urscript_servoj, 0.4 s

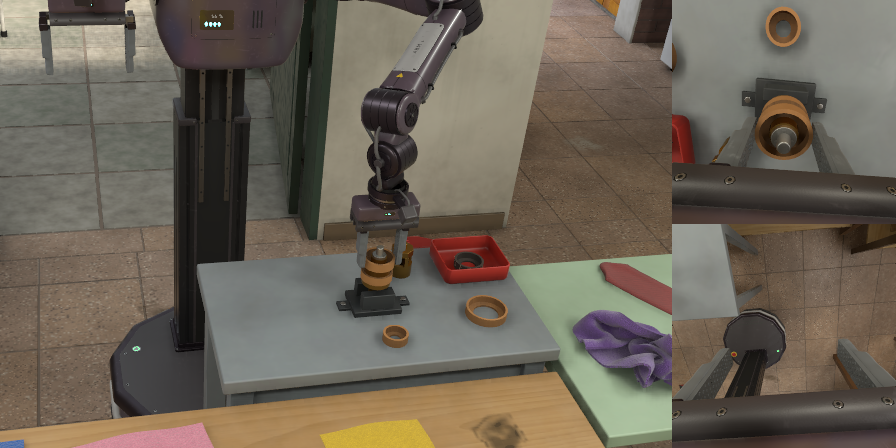R joints -16 146 33 100 -82 53 129, 448 -284 439, 0 0 -100, 0 -100 0, 110. L joints 98 29 -117 77 -68 11 -42, 561 193 105, 0 0 -100, -1 -100 0, 56. Torso joints 801. Base. Camera 1930 -336 1094, -80 26 -53, 26 96 8
servoj([-0.2833, 2.5563, 0.5725, 1.7416, -1.4271, 0.9229, 2.2573]) # right
rq_move(0) # right
servoj([1.7044, 0.5097, -2.0466, 1.3525, -1.1910, 0.1938, -0.7253]) # left
rq_move(125) # left
set_torso([0.801])
set_base([0.000, 0.000, 0.0000])

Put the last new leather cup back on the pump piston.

servoj([-0.2824, 2.5559, 0.5725, 1.7424, -1.4275, 0.9229, 2.2574]) # right
servoj([1.7043, 0.5088, -2.0467, 1.3524, -1.1917, 0.1932, -0.7242]) # left
rq_move(86) # left
set_base([0.000, 0.000, -0.0004])
